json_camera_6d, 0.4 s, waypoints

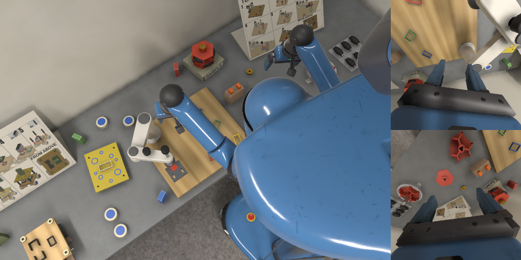R 324 -250 1337, -9 24 97, -99 9 -11, 94. L -99 -46 1285, -11 26 96, -97 18 -16, 50. Base. Camera 1400, -5 -41 -91
{"right": {"position": [0.324, -0.250, 1.337], "rotation": [0.117, 0.967, -0.227, -0.989, 0.094, -0.111], "gripper": 0.094}, "left": {"position": [-0.099, -0.046, 1.285], "rotation": [0.213, 0.948, -0.237, -0.970, 0.177, -0.164], "gripper": 0.050}, "base": [0.000, 0.000, 0.000]}

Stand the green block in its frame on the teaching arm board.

{"right": {"position": [0.323, -0.250, 1.337], "rotation": [0.119, 0.964, -0.237, -0.990, 0.096, -0.107], "gripper": 0.094}, "left": {"position": [-0.100, -0.045, 1.285], "rotation": [0.214, 0.945, -0.248, -0.971, 0.178, -0.158], "gripper": 0.050}, "base": [0.015, 0.096, -0.001]}
